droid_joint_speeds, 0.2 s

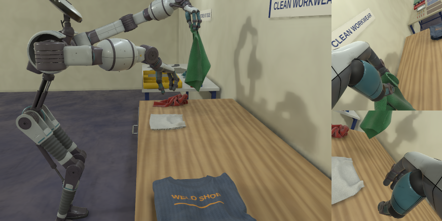R joints 128 76 -105 110 98 -41 -7, 702 -335 1081, 13 11 -99, 77 62 17, 43, tips 21 27 153, 30 90 155, 6 90 154. L joints 136 30 -90 56 128 -65 -34, 914 102 1392, 12 -22 -97, -47 84 -25, 3, tips 23 -43 153, 29 -67 155, 6 -65 155. Torso joints 466. Base. Camera 588 -1848 1417, 7 96 -29, 100 -7 0

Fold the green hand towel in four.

[0.00, 0.00, 0.00, -0.01, 0.01, 0.00, -0.01, 0.64, 0.000, 0.000, 0.000, 0.000, 0.000, 0.000, 0.000, 0.000, 0.000, 0.00, -0.01, 0.00, 0.00, 0.00, 0.00, 0.00, 1.00, 0.000, 0.000, 0.000, 0.000, 0.000, 0.000, 0.000, 0.000, 0.000, 0.000, 0.000, -0.032, 0.00]
